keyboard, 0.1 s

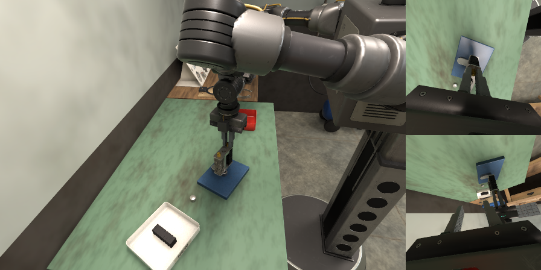R 80 403 768, -46 64 -62, 80 0 -60, 45. L 55 485 567, 0 100 0, 86 0 -50, 11. Camera 640, -4 62 79, 100 7 0

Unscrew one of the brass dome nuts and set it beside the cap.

L> q13 x11
